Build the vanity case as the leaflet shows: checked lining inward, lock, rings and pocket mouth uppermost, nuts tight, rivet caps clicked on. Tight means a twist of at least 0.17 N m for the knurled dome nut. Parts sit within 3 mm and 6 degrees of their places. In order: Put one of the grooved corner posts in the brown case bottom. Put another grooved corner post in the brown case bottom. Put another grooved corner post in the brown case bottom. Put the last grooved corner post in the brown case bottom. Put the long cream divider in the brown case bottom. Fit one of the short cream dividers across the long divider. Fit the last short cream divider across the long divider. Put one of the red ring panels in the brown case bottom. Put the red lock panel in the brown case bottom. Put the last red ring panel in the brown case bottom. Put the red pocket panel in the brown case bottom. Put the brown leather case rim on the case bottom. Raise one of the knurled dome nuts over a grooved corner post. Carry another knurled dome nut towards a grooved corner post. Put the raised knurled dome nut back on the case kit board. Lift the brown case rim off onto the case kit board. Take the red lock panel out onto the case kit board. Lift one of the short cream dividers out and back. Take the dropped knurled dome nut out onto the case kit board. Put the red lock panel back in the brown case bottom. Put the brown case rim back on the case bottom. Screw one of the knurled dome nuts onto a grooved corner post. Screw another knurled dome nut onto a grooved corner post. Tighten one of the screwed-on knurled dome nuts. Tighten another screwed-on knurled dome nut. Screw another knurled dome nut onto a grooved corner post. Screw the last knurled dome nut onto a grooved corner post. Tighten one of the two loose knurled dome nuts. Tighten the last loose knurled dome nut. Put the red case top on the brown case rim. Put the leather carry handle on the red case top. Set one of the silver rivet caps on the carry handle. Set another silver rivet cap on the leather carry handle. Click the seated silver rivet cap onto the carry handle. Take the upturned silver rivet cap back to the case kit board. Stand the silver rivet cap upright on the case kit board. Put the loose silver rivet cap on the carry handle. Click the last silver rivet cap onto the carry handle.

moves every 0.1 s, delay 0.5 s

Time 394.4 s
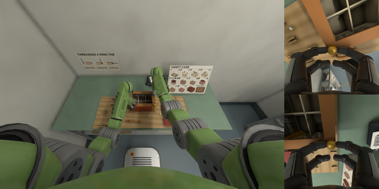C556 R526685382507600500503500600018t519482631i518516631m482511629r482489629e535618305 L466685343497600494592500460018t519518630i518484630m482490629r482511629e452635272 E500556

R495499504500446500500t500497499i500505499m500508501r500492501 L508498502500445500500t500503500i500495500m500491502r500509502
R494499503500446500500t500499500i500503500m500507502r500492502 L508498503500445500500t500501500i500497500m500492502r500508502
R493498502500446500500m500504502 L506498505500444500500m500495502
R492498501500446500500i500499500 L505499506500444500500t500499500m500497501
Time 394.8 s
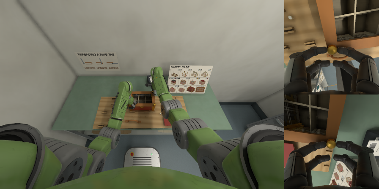C556 R526684384506600503463500593022t519480631i518518632m482512629r482488628e534617305 L468685343500600493600500502022t519520631i518482631m482489628r482512628e452636273 E500556

R492499499500446500500 L503499507500444500500
R492499498500446500500m500501500 L502499507500445500500
R493499496500446500500 L499500507500445500500m500499500r500501501
R493499494500447500500 L498500507500444500500
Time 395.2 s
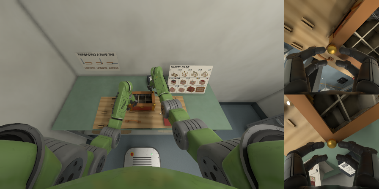C556 R524684386503600506407500538030t519477630i518523631m482520629r482480629e534616305 L471684344505600495567500574029t519523630i518478631m482480630r482520630e452637273 E500556

R494499493500446500500 L496499506500444500500
R495499492500446500500 L495499505500445500500
R497499491500446501500 L494499504500444500500
R498499490500446501500 L493499504500444501500
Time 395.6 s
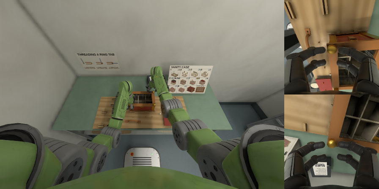C556 R520684386497600506408500460029t519477631i518522631m482522630r482478630e534615306 L473684348507600500492501600029t519523630i518478630m482478631r482521630e452638274 E500556

R500500490500446500500 L492500502500444501500
R502500491500446500500 L492500500500444500500
R503500491500446500500 L492500498500445500500
R505500492500446500500t500503500i500497500m500498500r500502500 L492500496500445500500t500497500i500503500m500503500r500497500
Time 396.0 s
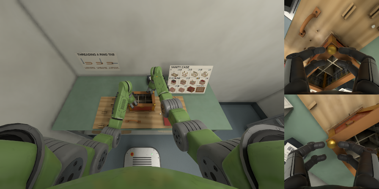C556 R518684384494600502464500407029t519477631i518522631m482522630r482478630e534615306 L471684351505600505421501562029t519523630i518478630m482478631r482522631e452639274 E500556

R506500493500446500500t500505500i500495500m500495500r500504500 L493500495500445500500t500495500i500505500m500505500r500495500
R506499494500450500500t500505500i500495500 L494500494500448500500t500495500r500495500
R504500495500469500500t500504500i500495500m500495500r500504500 L496501496500467501500t500496500i500505500m500505500r500495500
R501501498500492500500t500498500i500498500m500495500r500504500 L499501498500492501500i500499500m500505500r500496500
